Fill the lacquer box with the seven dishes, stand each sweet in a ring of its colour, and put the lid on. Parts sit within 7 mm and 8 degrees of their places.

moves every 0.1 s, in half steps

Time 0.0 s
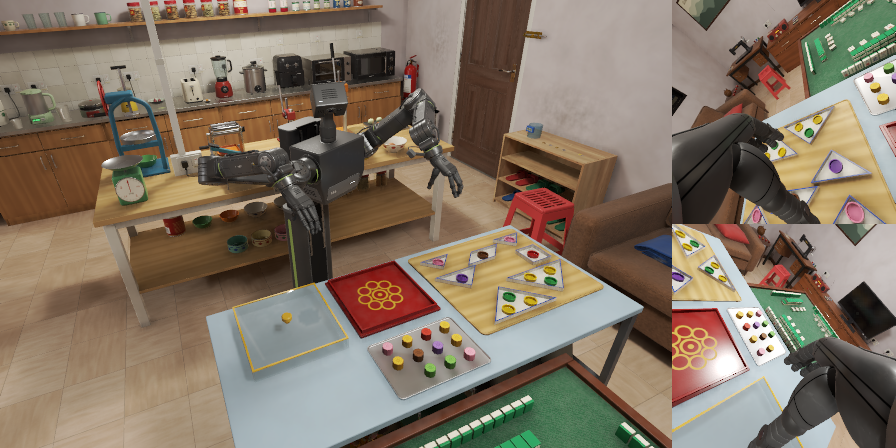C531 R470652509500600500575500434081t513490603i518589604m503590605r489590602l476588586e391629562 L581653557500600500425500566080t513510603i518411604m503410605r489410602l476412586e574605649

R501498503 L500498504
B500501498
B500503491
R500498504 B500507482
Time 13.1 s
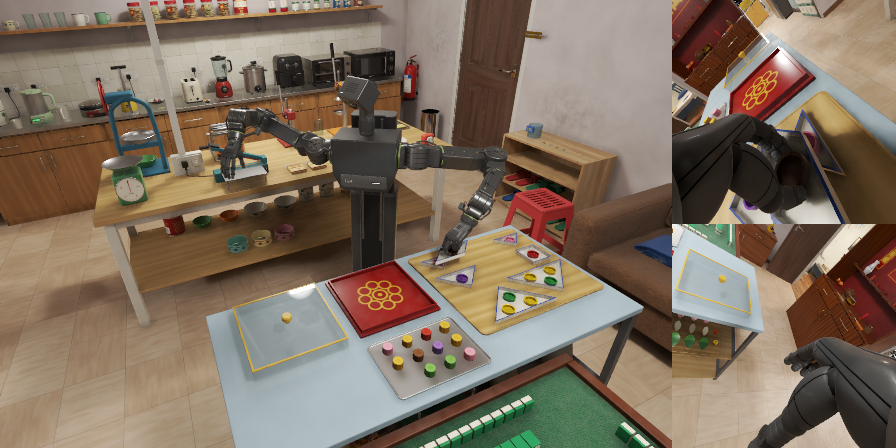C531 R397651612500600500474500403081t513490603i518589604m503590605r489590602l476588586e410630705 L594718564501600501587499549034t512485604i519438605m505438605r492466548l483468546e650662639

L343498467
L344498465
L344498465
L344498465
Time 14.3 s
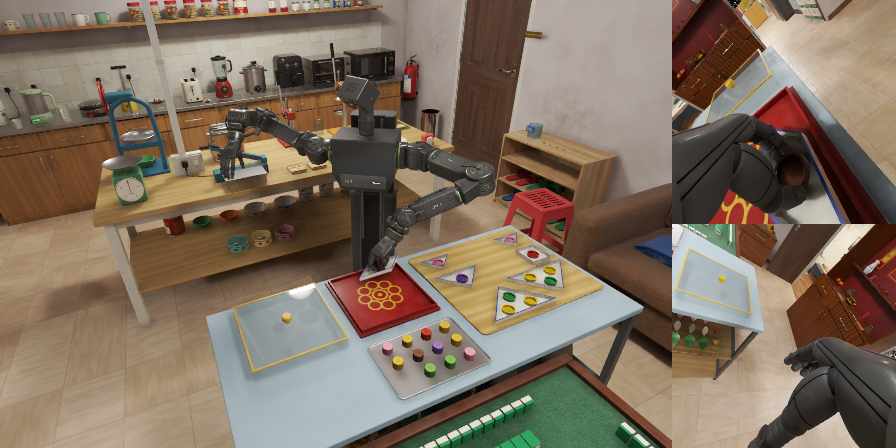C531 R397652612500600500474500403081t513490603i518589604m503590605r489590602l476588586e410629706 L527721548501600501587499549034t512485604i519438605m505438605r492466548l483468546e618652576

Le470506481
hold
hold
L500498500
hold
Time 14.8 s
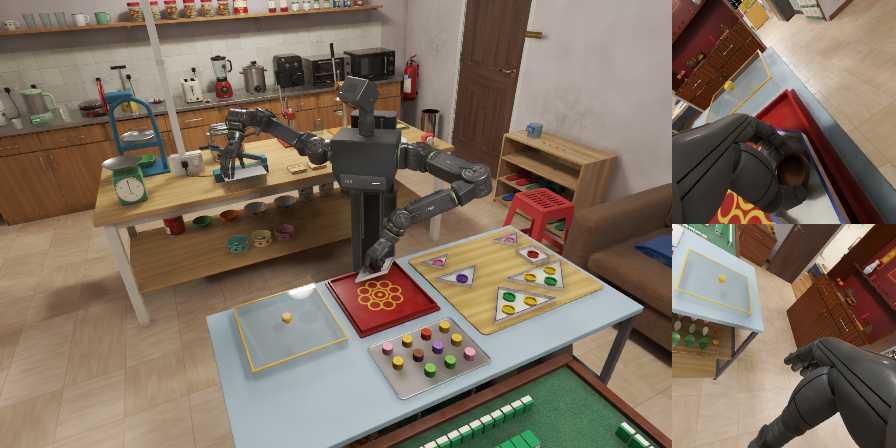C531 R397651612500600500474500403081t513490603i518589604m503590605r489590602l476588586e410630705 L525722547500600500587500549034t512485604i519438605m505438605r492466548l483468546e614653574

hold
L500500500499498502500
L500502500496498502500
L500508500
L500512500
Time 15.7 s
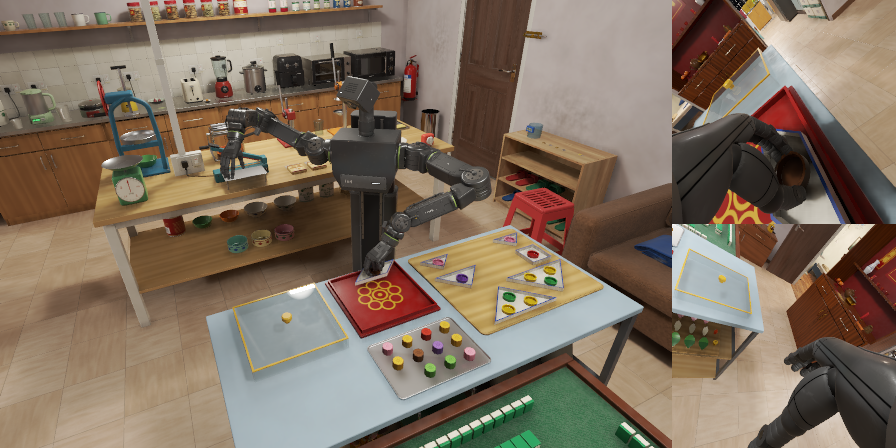C531 R397652612500600500474500403081t513490603i518589604m503590605r489590602l476588586e410630705 L524726547499600498587501550034t512485604i519438605m505438605r492466548l483468546e614656573

L500516504
L501510503
L501506503
hold
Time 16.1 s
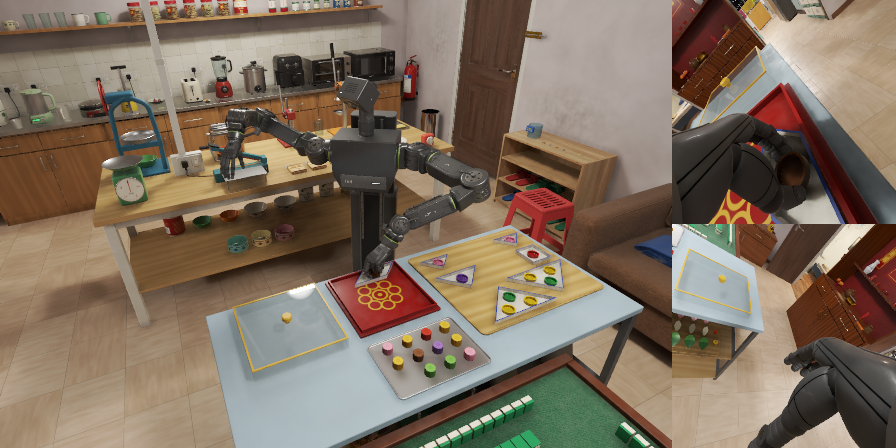C531 R397652612500600500474500403081t513490603i518589604m503590605r489590602l476588586e410630705 L524728547499600498587501550034t512485604i519438605m505438605r492466548l483468546e613657573

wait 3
Lt501481496i499509498m500509498
L502498501t500494499i500503499m500503499
Lt500501500i500499500m500499500
Lt500501500i500499500m500499500
L502492501t500501500i500498500m500498500
L502484501t500502500i500498500m500498500
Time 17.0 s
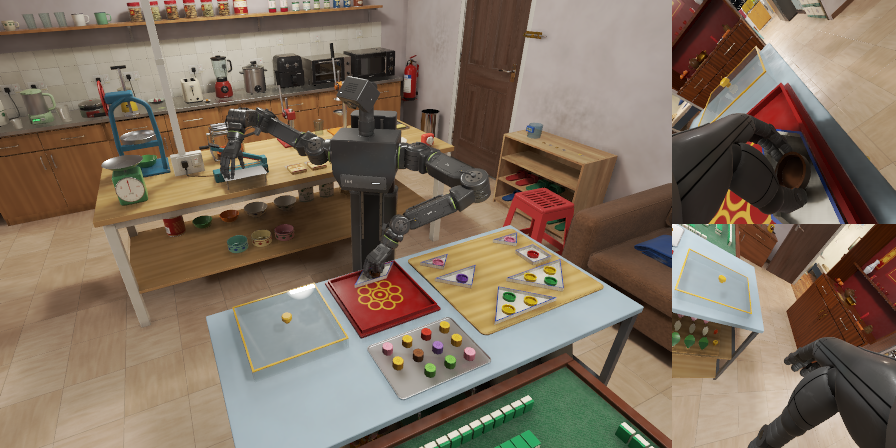C531 R397652612500600500474500403081t513490603i518589604m503590605r489590602l476588586e410630705 L524728547499600498587501550039t512487604i520436605m505435606r492466548l483468546e613657573

L502468501t500505500i500495500m500495500r500500501l500500501
L503454502t501503500i500497500m500497500r500501503l500500503
L509452501500498500500i500498500
L517460496500494500500r500501503e515474510
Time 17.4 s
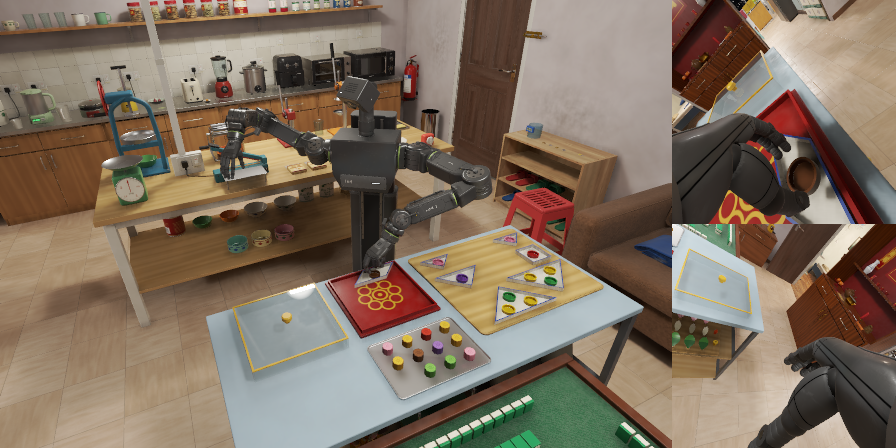C531 R397652612500600500474500403081t513490603i518589604m503590605r489590602l476588586e410630705 L524722547499600498586501550045t512490604i520432605m505432606r492467551l482468548e614654574

L540476490500486500500t500499500l500499502
L567488481500476500500r500500502l500500501
L595496470500464500500l500500501
L615498464500456500500r500500502l500500501
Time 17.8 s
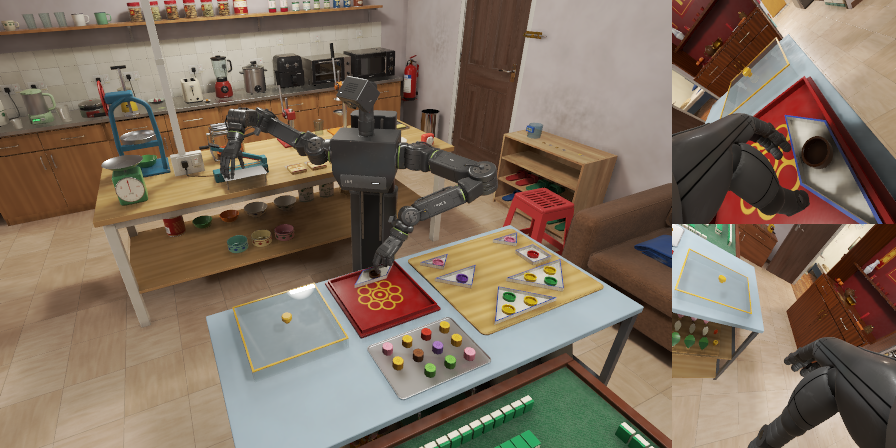C531 R397652612500600500474500403081t513490603i518589604m503590605r489590602l476588586e410630705 L534719544499600498579502561044t513490604i520432605m505432606r492467554l482468550e621653578

L626500462502452501500
L630500459501450498500
L630500459501450498500r499499501e561502565
L630498459501450498500e553502562
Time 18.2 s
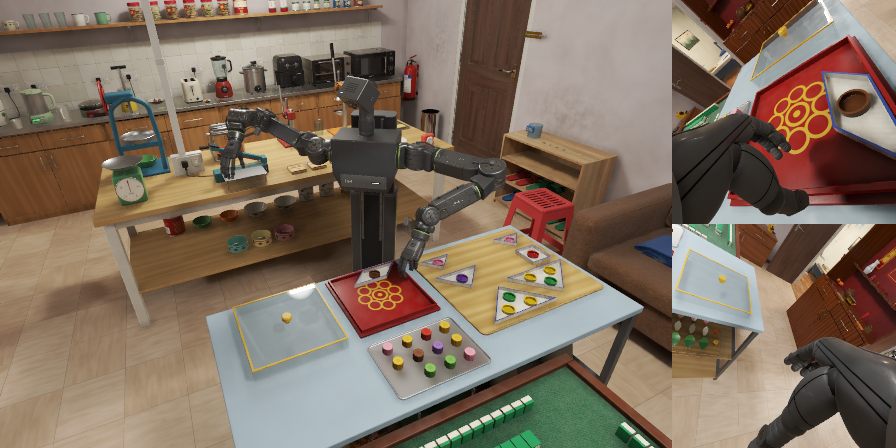C531 R397651612500600500474500403081t513490603i518589604m503590605r489590602l476588586e410630705 L555720538500600499560501580044t512490604i520432605m505432606r492467555l482467550e632654589

L630498459500450500500e547500561
L630498459500450500500
L630500459500450500500
L632500460500450500500
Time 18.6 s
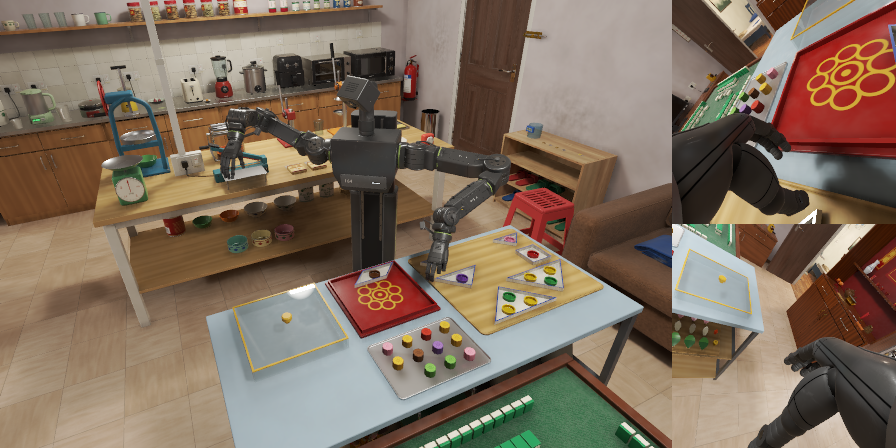C531 R397651612500600500474500403081t513490603i518589604m503590605r489590602l476588586e410629705 L575719531499600499536501593044t512490604i520432605m505432606r491466555l482467550e639654598

L632500460500450500500
L630498459500450500500
L630498459501450498500
L630498459501450498500
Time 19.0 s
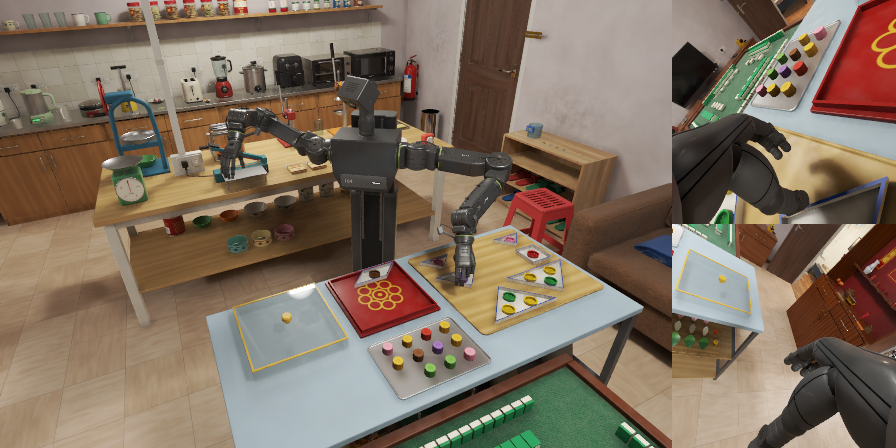C531 R397651612500600500474500403081t513490603i518589604m503590605r489590602l476588586e410629705 L595719525499600500510500600044t512490604i520432605m505432606r491466555l482467550e642655605

L630498459499450497500
L630500459498450499500
L630504459498450499500
L629508461500450500500
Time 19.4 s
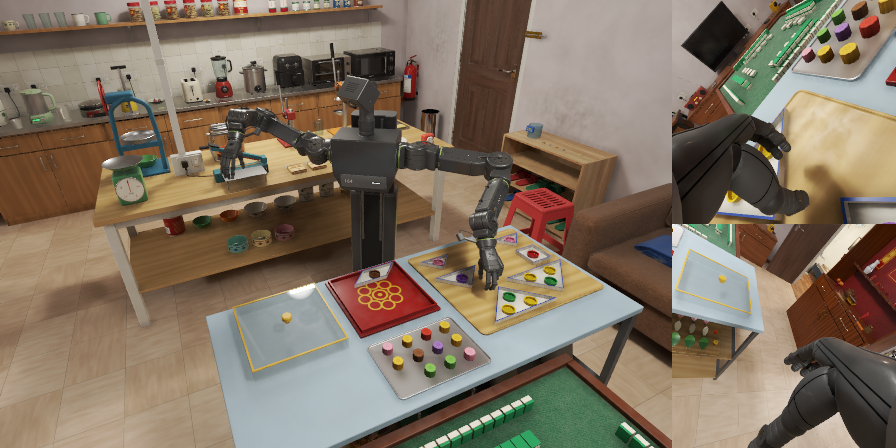C531 R397651612500600500474500403081t513490603i518589604m503590605r489590602l476588586e410629705 L616720518499600500483500599044t512490604i520432605m505432606r491466555l482467550e643655607

L619518462500454500500
L606528468500458500500
L577528476499470497500
L549522486499480497500
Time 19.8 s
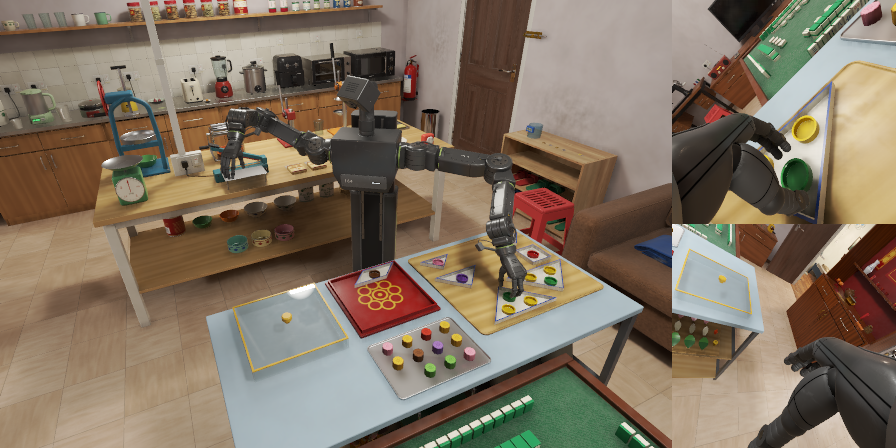C531 R397651612500600500474500403081t513490603i518589604m503590605r489590602l476588586e410629705 L632724513499600500462499593044t512490604i520432605m505432606r491466555l482467550e642656605

L523512493
hold
hold
hold
L499502502
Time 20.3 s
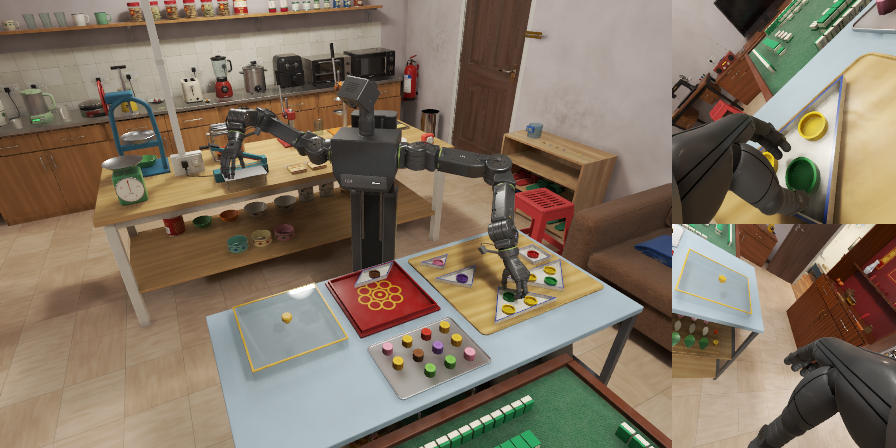C531 R397651612500600500474500403081t513490603i518589604m503590605r489590602l476588586e410629705 L634725513500600500460500592044t512490604i520432605m505432606r491466555l482467550e641656604

L499504502
L498512503
L501518503
L501522503
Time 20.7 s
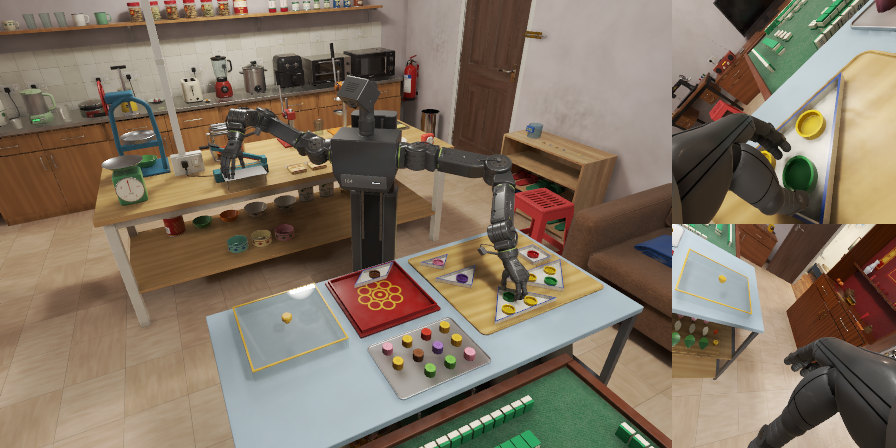C531 R397651612500600500474500403081t513490603i518589604m503590605r489590602l476588586e410629705 L633727513500600500460500592044t512490604i520432605m505432606r491466555l482467550e641657603

L501520503
L499514502
hold
hold
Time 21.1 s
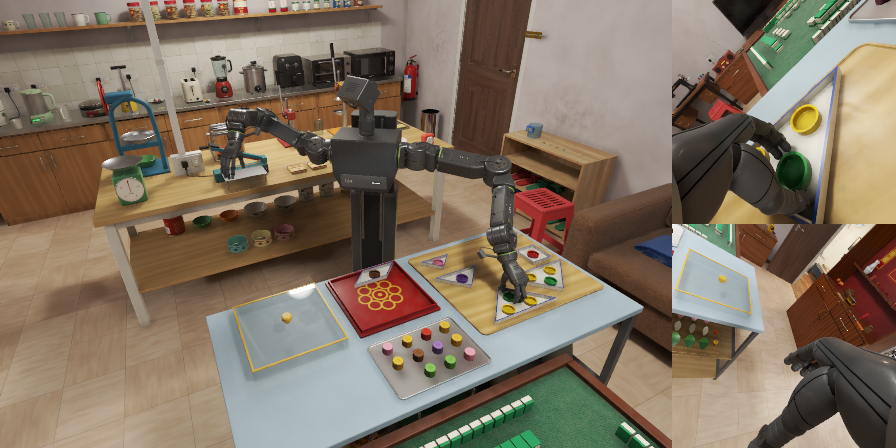C531 R397651612500600500474500403081t513490603i518589604m503590605r489590602l476588586e410629705 L633729513500600500460500592044t512490604i520432605m505432606r491466555l482467550e641657602

Lm501500500
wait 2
Lt500499500i500501500m500501500
Lt500495500i500505500m500505500
hold
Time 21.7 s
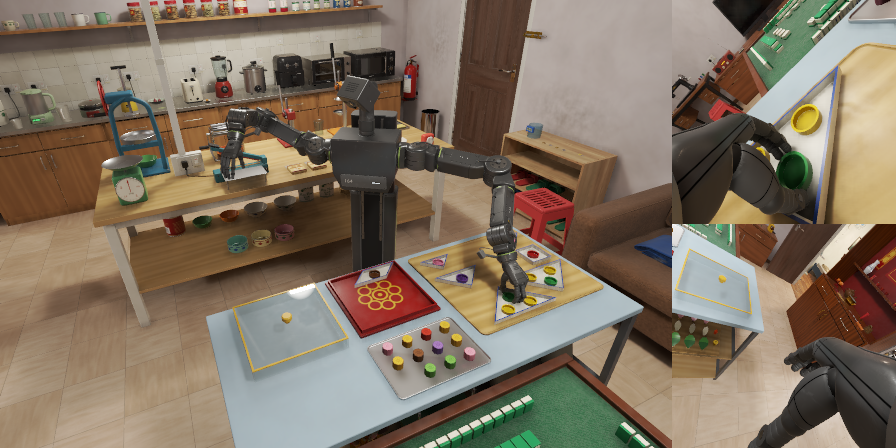C531 R397651612500600500474500403081t513490603i518589604m503590605r489590602l476588586e410629705 L633729513500600500460500592040t512488605i520435605m506435605r491466555l482467550e641657602

Lt500499500i500505500m500505500
Lt500501500i500505500m500505500
Li500499500m500505500
Li500499500m500506500
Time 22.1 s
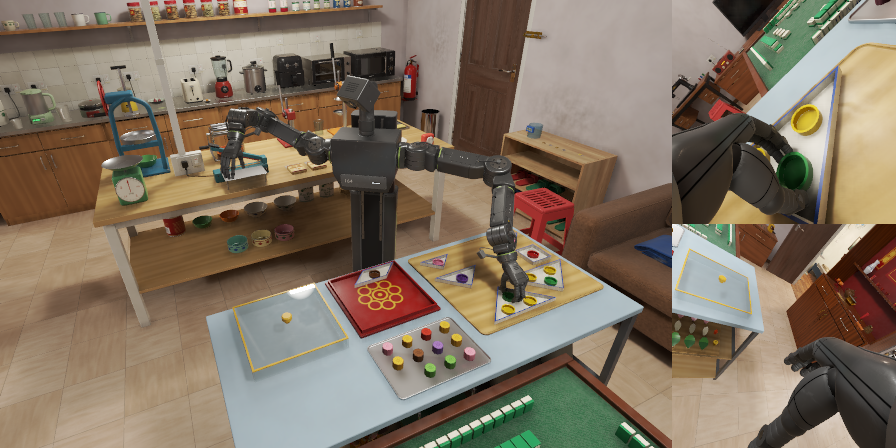C531 R397651612500600500474500403081t513490603i518589604m503590605r489590602l476588586e410629705 L633729513500600500460500592038t512489605i520437605m506440606r491466555l482467550e641657602

Lt501490499i500504499m500503499l500500499
Lt502477496i499511498m499508497r500500498l500500498
Lt503469492i499514497m499511495l501500498
Lt502476494i499510498m500510496r500500498l501499498
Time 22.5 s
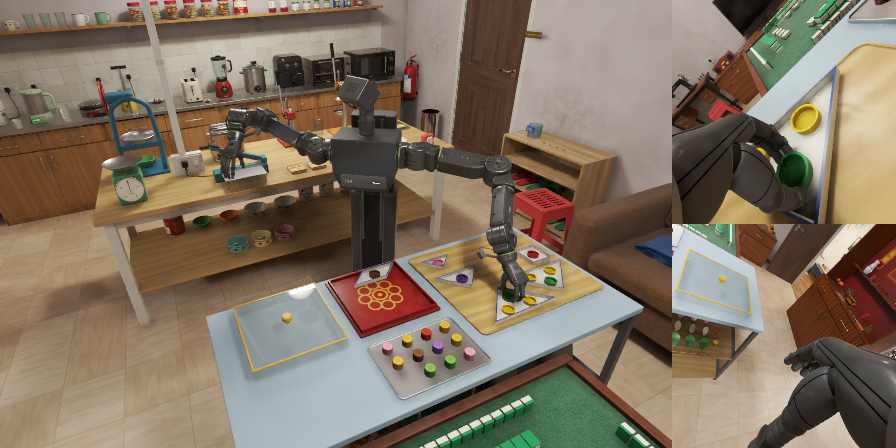C531 R397651612500600500474500403081t513490603i518589604m503590605r489590602l476588586e410629705 L633729513500600500460500592033t513486604i520439605m505440605r491466554l482467548e641657602

Lt502476494i499512497m500511496r500500498l501499498
Li498513497r500500498l501500498
Lr500500498l500500498
hold
Lt502476494r500500498l500500498
hold
Lt502475493m500512496r500499498l500499498
Lt502474493i499514497m500513496r500499498
Lt502473493
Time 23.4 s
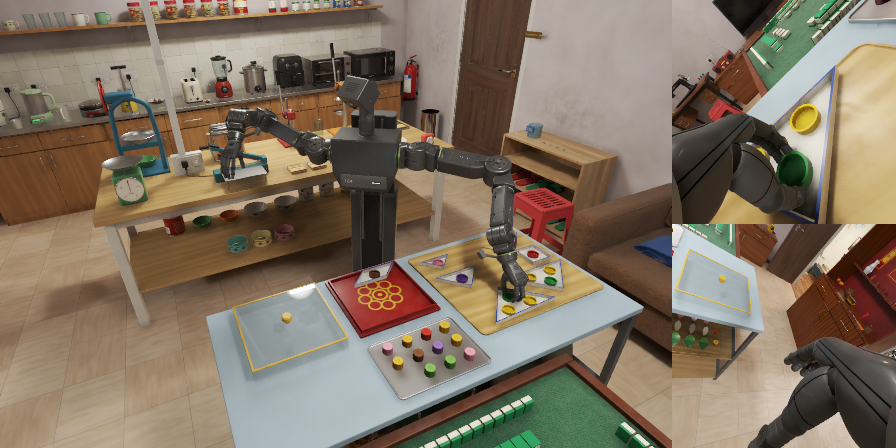C531 R397651612500600500474500403081t513490603i518589604m503590605r489590602l476588586e410629705 L633729513500600500460500592033t513486604i520439605m506440605r492465549l482466544e641657602

L501498503m499513495r500499498l500499499
Lt502473492
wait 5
Li498514496r500499500l501502502
hold
Ll501502502
Ll501502502
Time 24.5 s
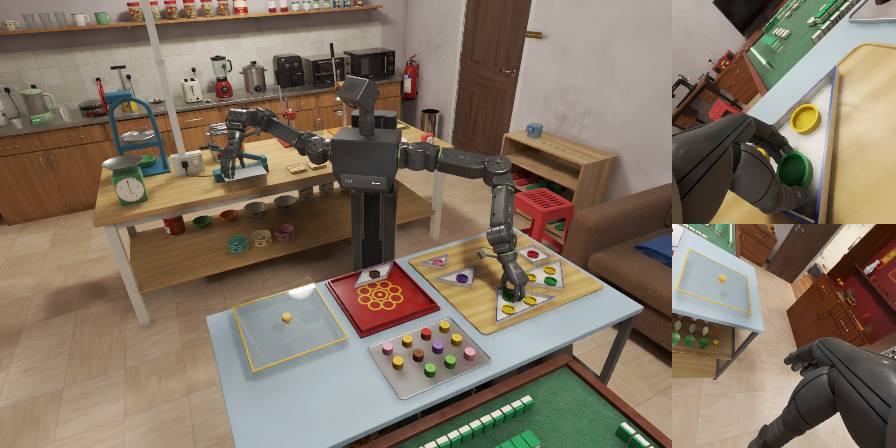C531 R397651612500600500474500403081t513490603i518589604m503590605r489590602l476588586e410629705 L633729513500600500460500592033t512486604i520439605m505440605r492464547l482468545e641657603

Ll501501501
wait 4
L501492503
L501482503
L501462503
L499444502
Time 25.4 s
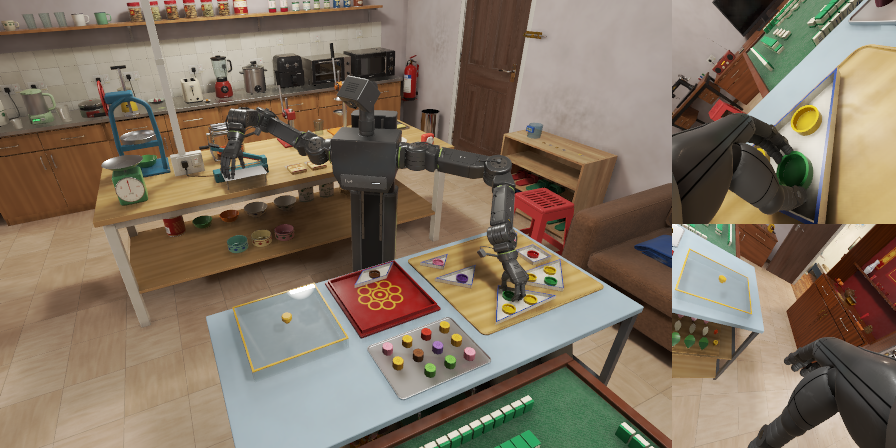C531 R398651612500600500474500403081t513490603i518589604m503590605r489590602l476588586e410629705 L633728513500600500460500592033t512486604i520439605m505440605r492464547l483468545e641657603

L492440502
L481444500
L457460501
L427476499
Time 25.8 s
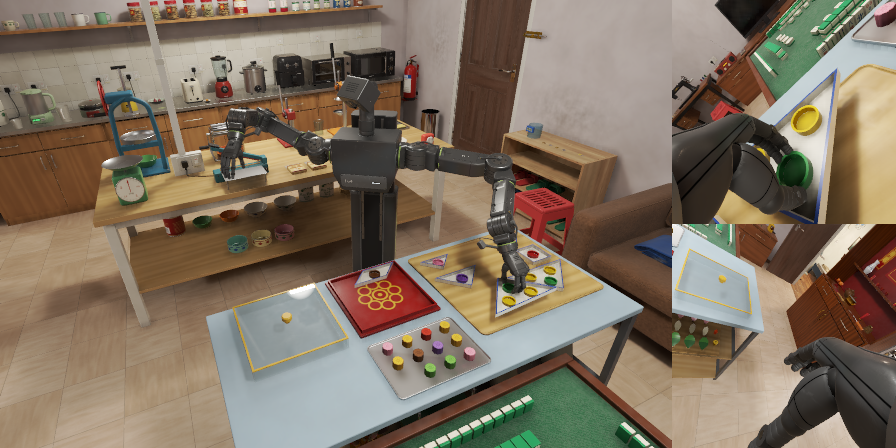C531 R398651612500600500474500403081t513490603i518589604m503590605r489590602l476588586e410629705 L631719513500600500460500592033t512486604i520439605m505440605r492464547l483468545e642656605

L395488497
L372496497
L360496496
L355498498e460496437
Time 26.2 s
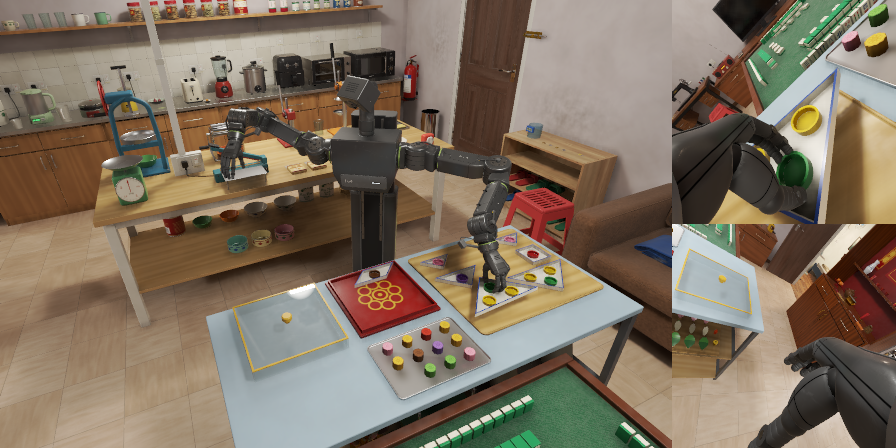C531 R397651612500600500474500403081t513490603i518589604m503590605r489590602l476588586e410629705 L613718512500600500460500592033t512486604i520439605m505440605r492464547l483468545e639656599

L354498499e450494430
L354496499
L355496498
L353496497
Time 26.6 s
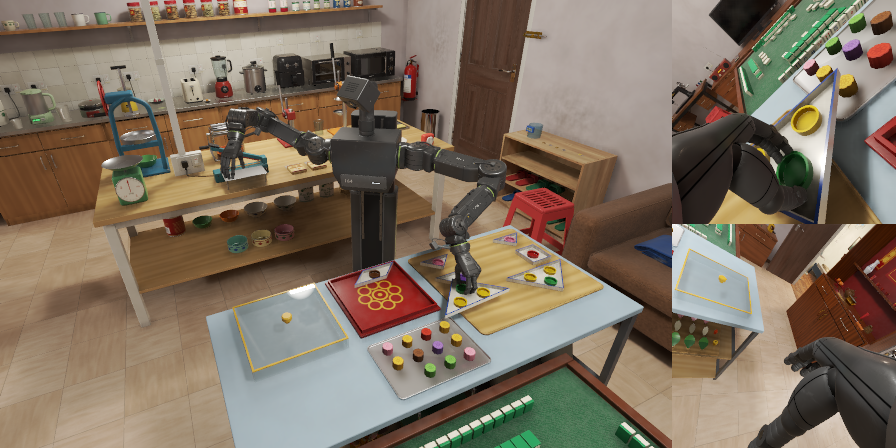C531 R397651612500600500474500403081t513490603i518589604m503590605r489590602l476588586e410629706 L591718511500600500460500591033t512486604i520439605m505440605r492464547l483468545e631655588

L353498497
L353498497e413500428
Re501496498 L355496498e400482427
Re501496498 L355498498e389464429
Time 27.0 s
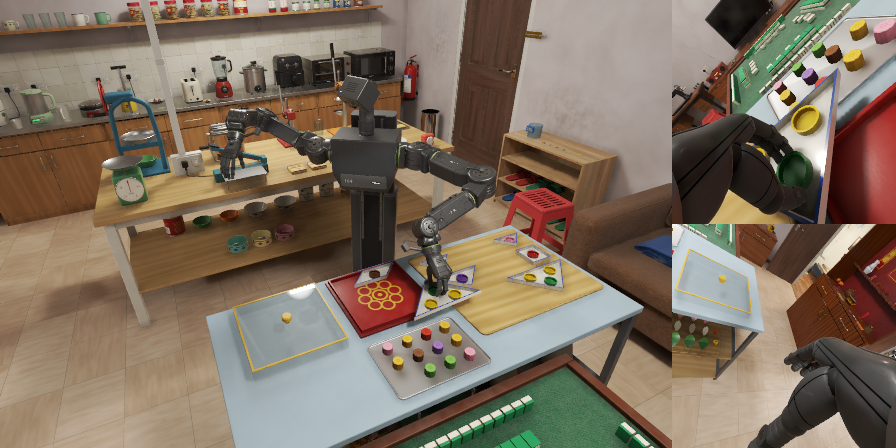C531 R397651612500600500474500403081t513490603i518589604m503590605r489590602l476588586e410629706 L568718510500600500460500592033t512486604i520439605m505440605r492464547l483468545e617656576

L354500499e372448433
L359502498e368450442
Re497504498 L369508497e372466455
L385514498e387492466
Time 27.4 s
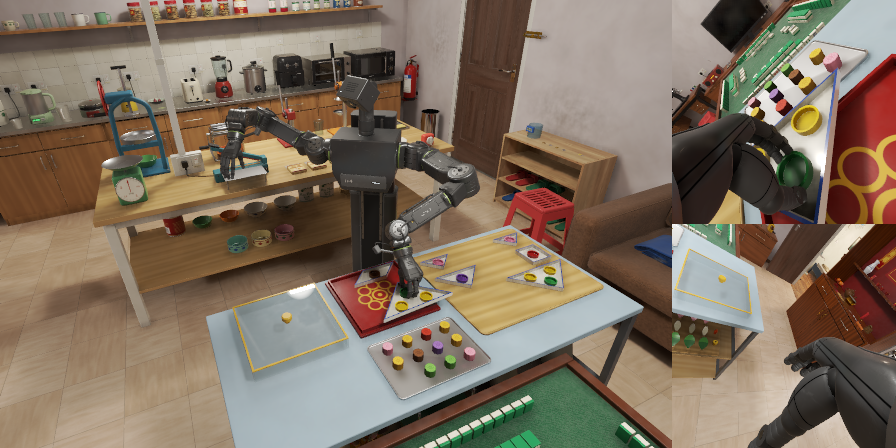C531 R397651612500600500474500403081t513490603i518589604m503590605r489590602l476588586e410628706 L545719509500600500460500592033t512486604i520439605m505440605r492464547l483468545e598648566

L416516499e419508479
L447512502e446512487
L476506501e471508493
Le489504498
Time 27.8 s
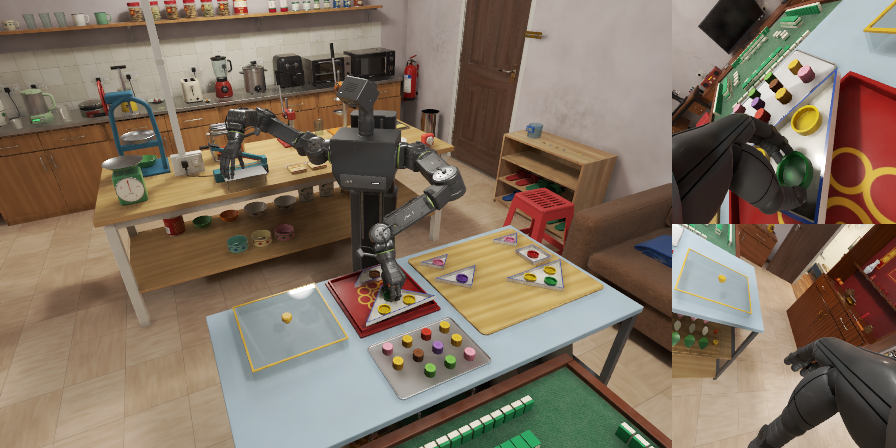C531 R397652612500600500474500403081t513490603i518589604m503590605r489590602l476588586e410629706 L534722509500600500460500591033t512486604i520439605m505440605r492464547l483468545e587649563

hold
hold
hold
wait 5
L502498504496502502500
